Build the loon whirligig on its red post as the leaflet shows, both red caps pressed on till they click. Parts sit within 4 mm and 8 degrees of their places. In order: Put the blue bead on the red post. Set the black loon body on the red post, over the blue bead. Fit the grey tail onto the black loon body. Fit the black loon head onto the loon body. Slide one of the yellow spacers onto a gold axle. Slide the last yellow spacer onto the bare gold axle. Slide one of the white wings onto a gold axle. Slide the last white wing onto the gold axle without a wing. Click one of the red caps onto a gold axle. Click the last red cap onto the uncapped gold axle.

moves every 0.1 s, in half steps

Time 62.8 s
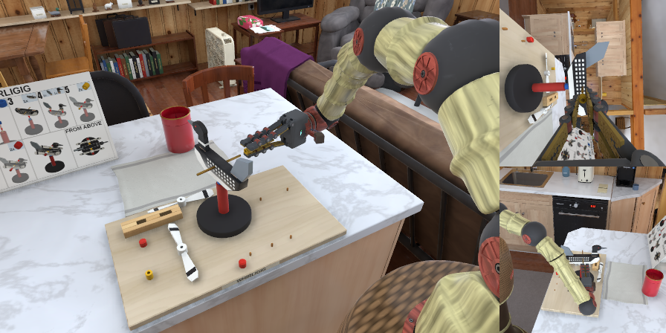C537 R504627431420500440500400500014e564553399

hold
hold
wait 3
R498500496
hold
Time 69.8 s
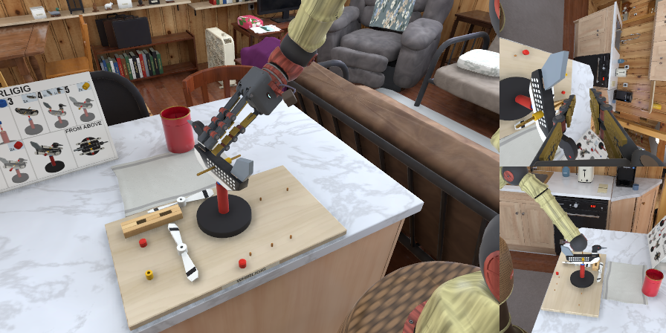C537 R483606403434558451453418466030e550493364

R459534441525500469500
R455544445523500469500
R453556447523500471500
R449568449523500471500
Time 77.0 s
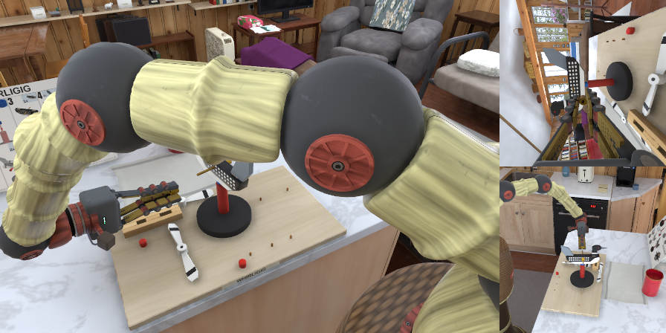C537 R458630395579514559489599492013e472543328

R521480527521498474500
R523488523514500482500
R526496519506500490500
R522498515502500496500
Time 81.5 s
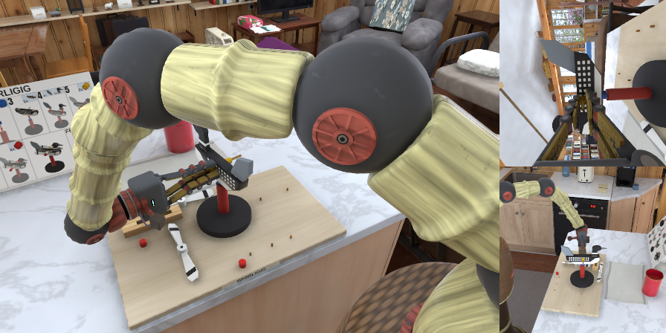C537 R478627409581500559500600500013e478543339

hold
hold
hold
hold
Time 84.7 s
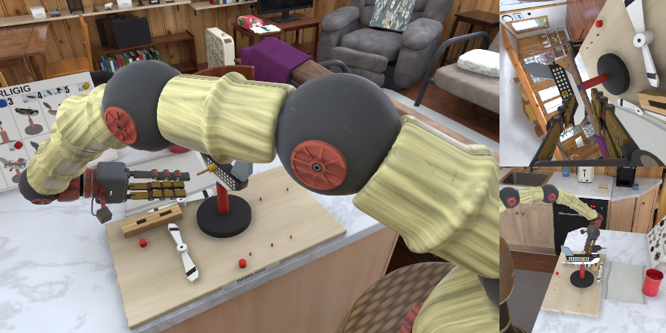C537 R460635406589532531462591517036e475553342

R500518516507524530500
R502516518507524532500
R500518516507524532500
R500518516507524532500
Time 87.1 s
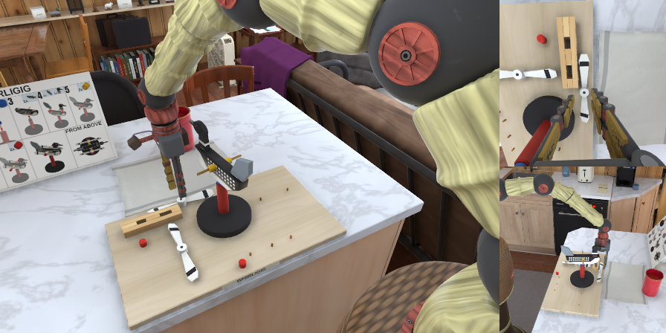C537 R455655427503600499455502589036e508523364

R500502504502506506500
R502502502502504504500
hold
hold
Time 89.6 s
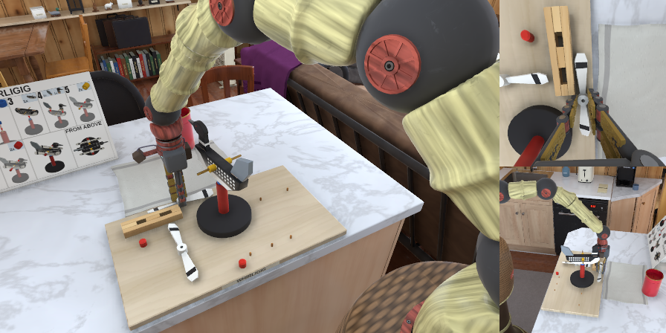C537 R454665428500600500457500590021e506528367

R502474502
R496448508
R481426524502498502500
R467428537500496504500
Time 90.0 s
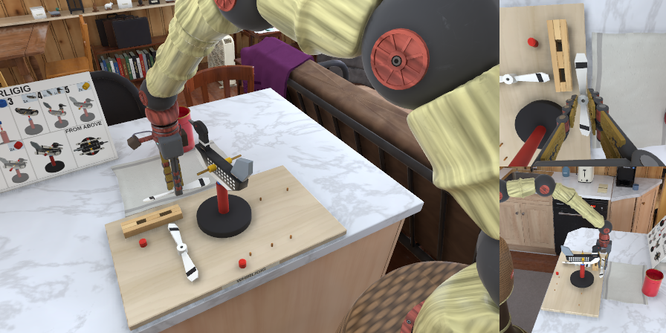C537 R451655431499600501456499590021e507524366

R449432553502496506500
R438442565502494508500
R434446570502492512500
R440446573504490514500
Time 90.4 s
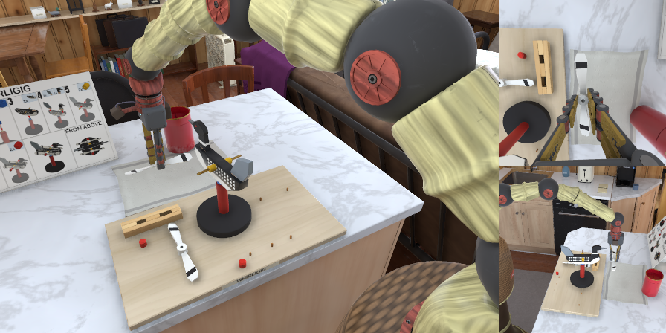C537 R438642445493600501452496588021e505528369

R462448569506484520500
R490452564507480528500
R523462551509478532500
R545474539509476532500
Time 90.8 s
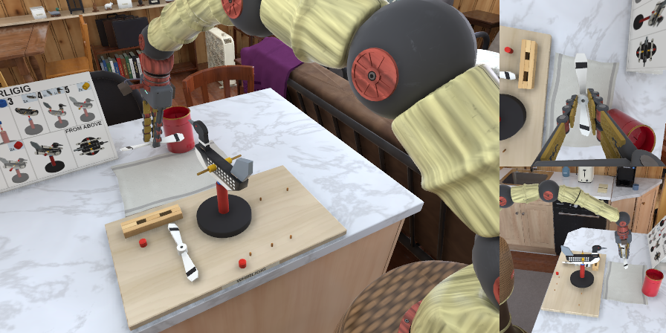C537 R437634457475597504442482580021e510528374

R555484527509476532500
R557486525507476530500
R557488525507476530500
R557488525507476530500
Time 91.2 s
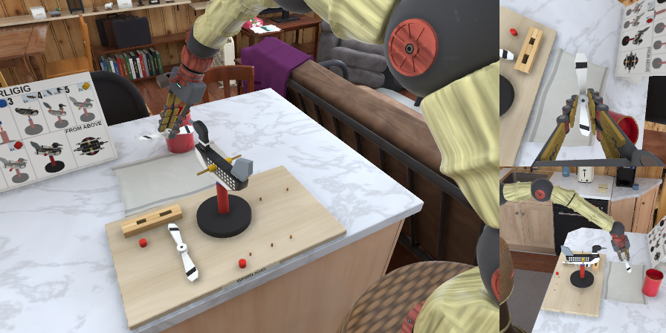C537 R448630463454589504436464567021e523521377

R559488525507476530500
R559484525507476530500
R559486523507474530500
R559484521507474530500
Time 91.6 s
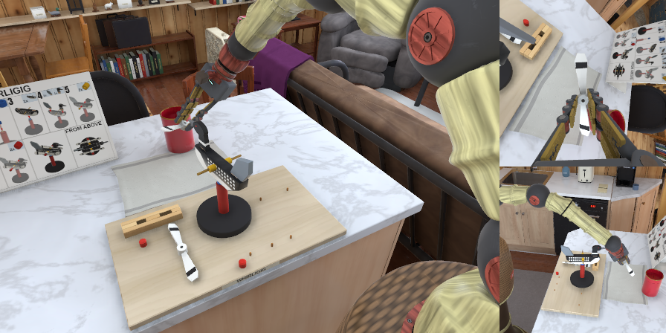C537 R460627468436577498435446554021e535523382

R560486517507476530500
R558488511507476530500
R556492499507476530500
R554494487507476530500
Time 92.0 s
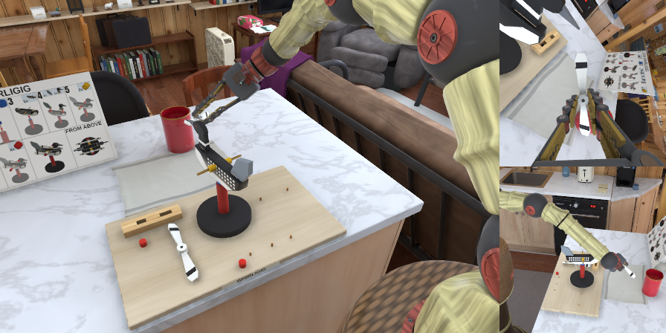C537 R471625470422562490440430540021e546529387

R551494475507476530500
R551498463507474530500
R549500453507474530500
R549500449507474530500
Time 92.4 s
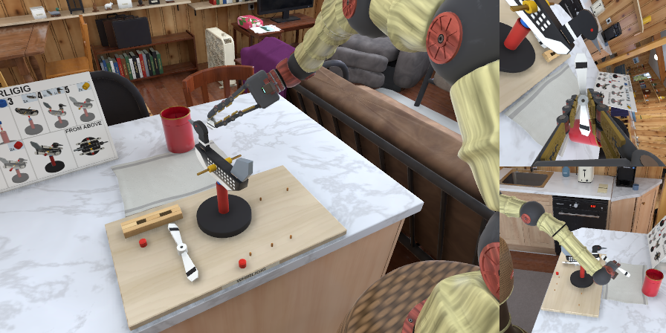C537 R482623463413544479451416525021e555534390

R549500445505474530500
R549500445505474530500
R549500445507476528500
R549500445507474528500
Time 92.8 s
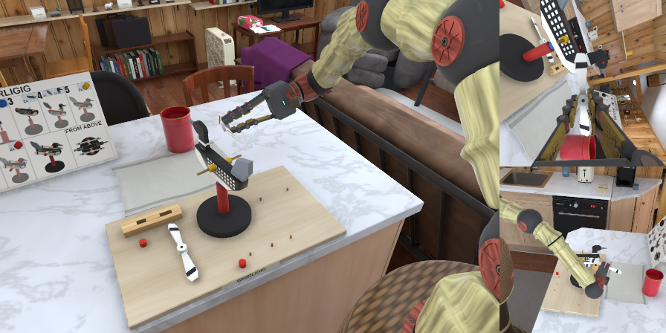C537 R492623453410527466467407513021e561540392

R549500445505474530500
R549502447505474530500
R549502447507474530500
R545500445507474528500
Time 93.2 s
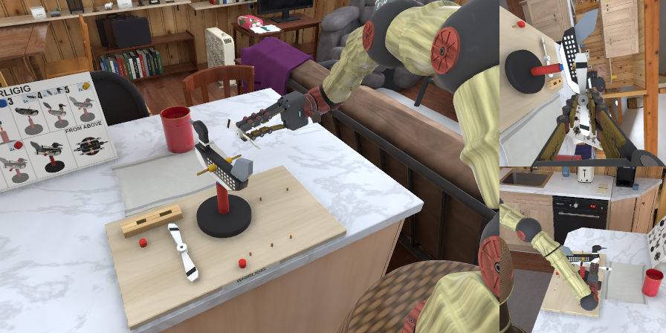C537 R503622443413510452487401504021e566549394

R537500445505476524500
R527502451506480520500
R509502460504486514500
R493502470502492508500
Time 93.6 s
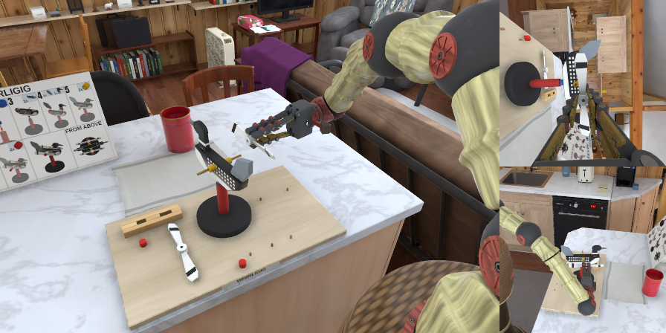C537 R507622434418500442500400500021e567554395

R487502478
R490502486
R496500492
R498500494
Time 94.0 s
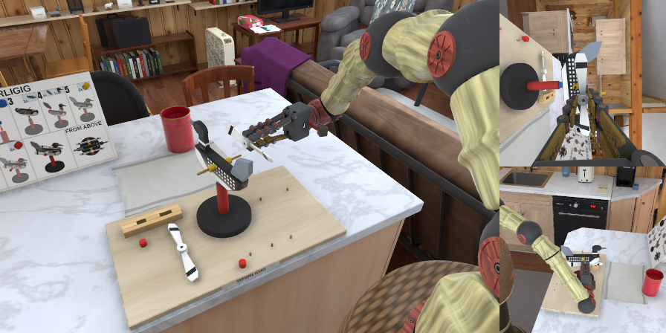C537 R506622432419500442500400500021e566553394

hold
hold
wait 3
R496500494
hold
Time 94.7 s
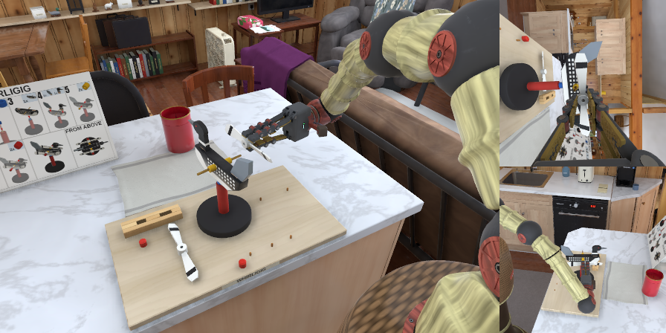C537 R505622432419500442500400500021e566553394

hold
hold
R500502496
R498504492
R496508490
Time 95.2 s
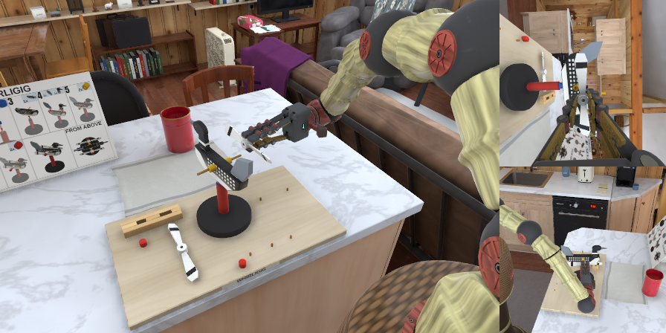C537 R505623431419500442500400500021e565553394

R496510488
R496512490498498500500
R496510490
R496510490
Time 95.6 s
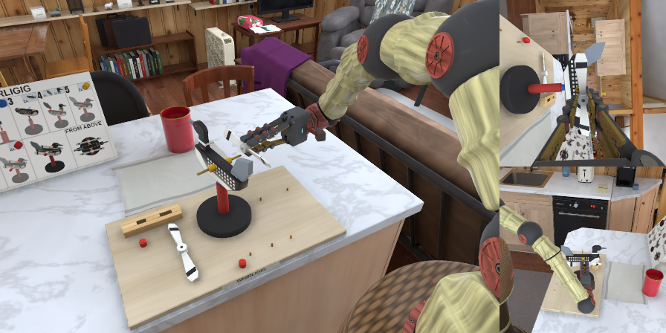C537 R504625430419499441500400501021e565554394

R496508490
R498510488500500498500
R498510488
R496510490
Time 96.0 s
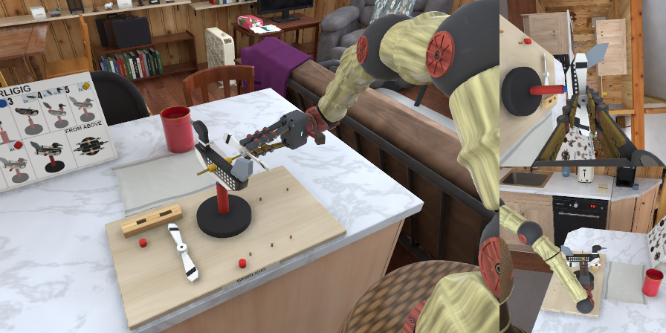C537 R504627428419500441499400501021e564554394

R494508490500498500500
R492506490
R492502490
R490500490
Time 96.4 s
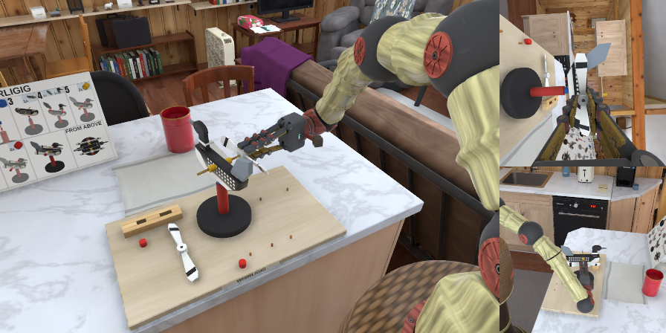C537 R502628427420500440499400501021e563555394

R490500490
R490500488
R490500490
R490502490
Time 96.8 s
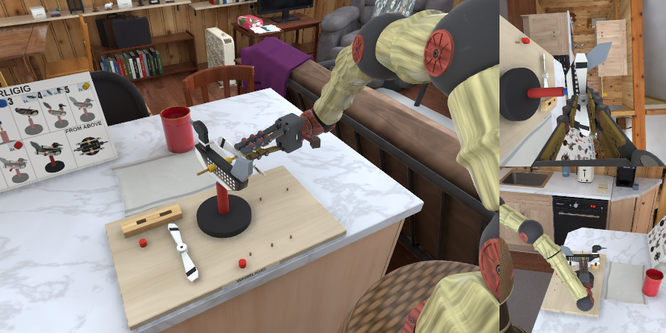C537 R500627425420500440499400501021e562554393

R490502490
R490502488
R490500488
R490500490
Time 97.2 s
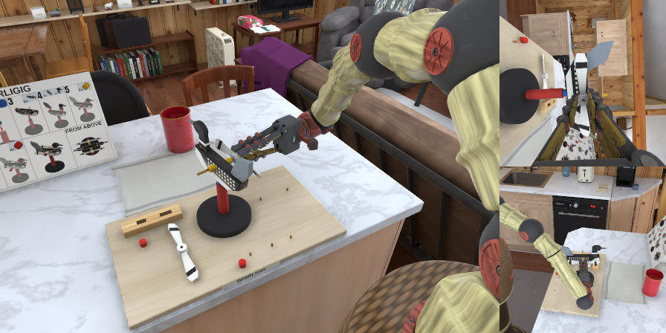C537 R498628424420500440500400501021e561553392

R490500492
R490500492
hold
hold
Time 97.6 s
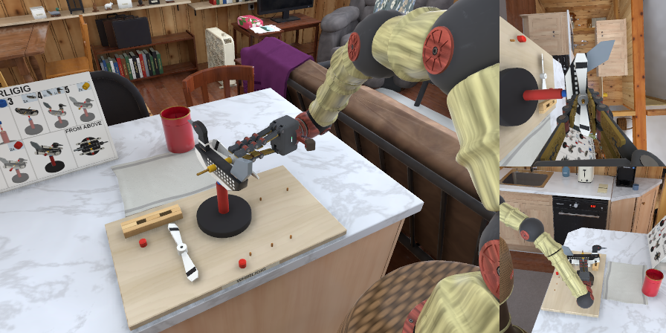C537 R497628423420500440499400501021e560552392

hold
hold
hold
hold
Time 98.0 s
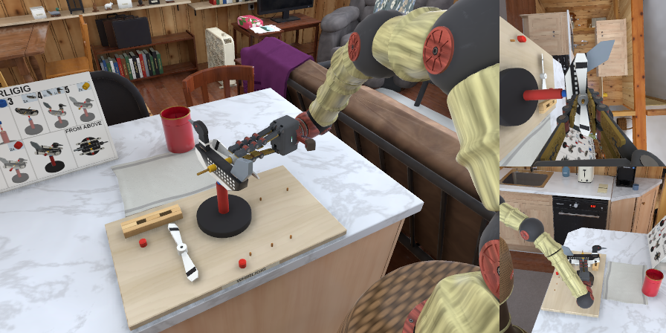C537 R497628423420500440499400501021e560552392

R500500496500500500518
hold
hold
hold
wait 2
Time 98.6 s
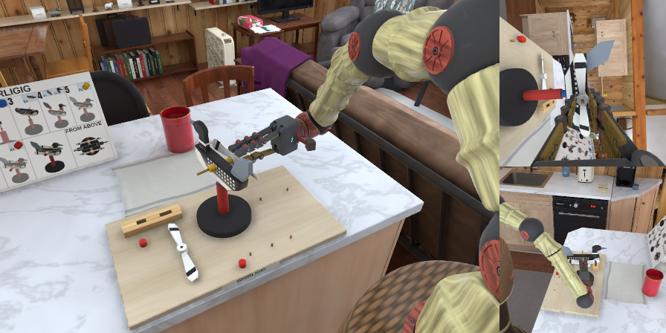C537 R497628423420500440499400501030e560552392

R498502496
hold
hold
R512500506
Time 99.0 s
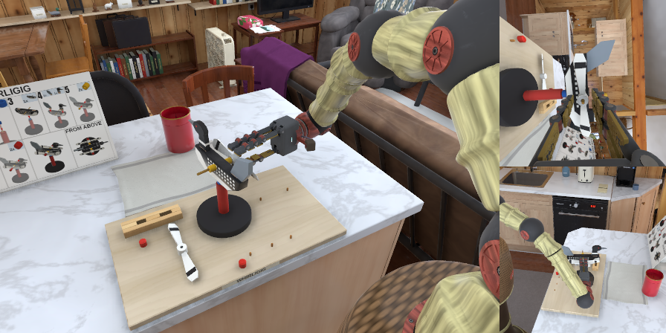C537 R497628423420500440499400501039e560552392

R532500521
R541480523504500496500
R536450511508502488497
R522416491512502482500
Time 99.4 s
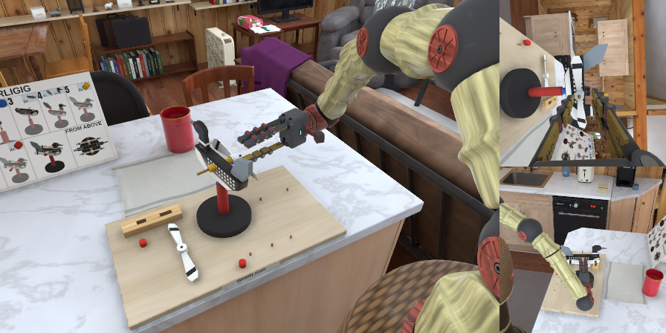C537 R504623427419504441496400499039e564548392

R507402472515502478500
R497398464515502476500
R491400464515500476500
R483410462515500474500
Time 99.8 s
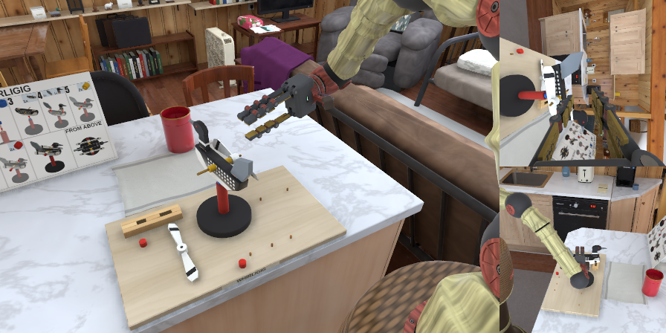C537 R505605422420520444482402490039e565520380

R473428455517502472500
R459458447519502470500
R443490441519502468500
R433524438519502468500
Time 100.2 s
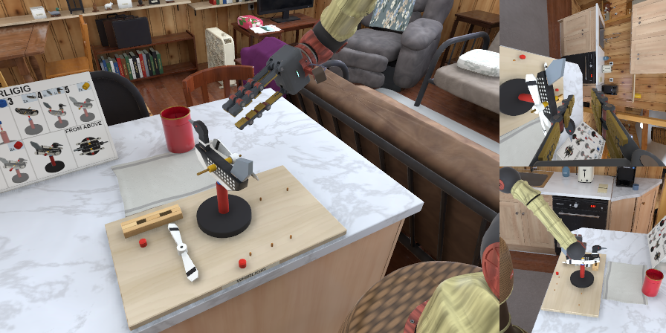C537 R496593411426545450460411478036e560499363

R427546440519502470500
R427556444519502470500
R427558444519504470500
R429556442519504470500
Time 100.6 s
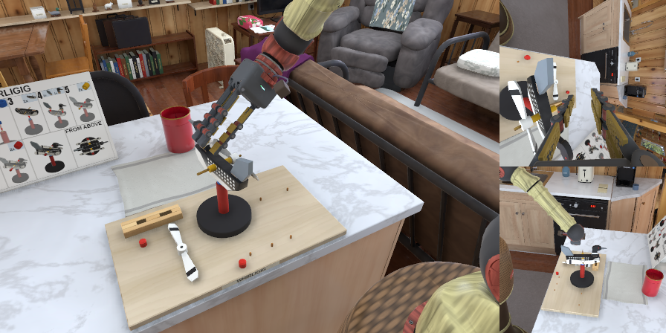C537 R481604400438566458442425468036e551493351

R431556442519504472500
R431558444519504472500
R431560446519504472500
R439564450519504470500
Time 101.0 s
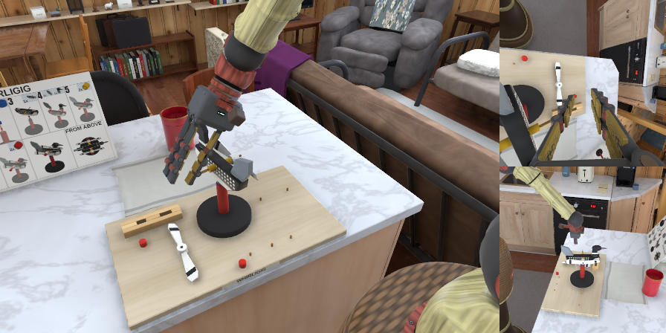C537 R466616388453582469427443462036e540490342

R449570459521504468500
R467578471521504468500
R482584484521504470500
R498588496519504470500
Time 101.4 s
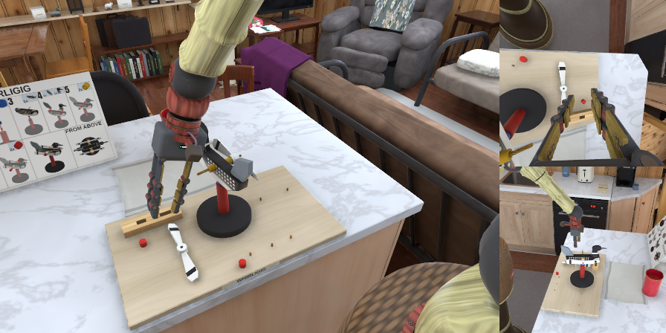C537 R457631382473595483416468457036e528494339

R508590506519504470500
R516586510519502472500
R516576510517502474500
R514558508514502480500
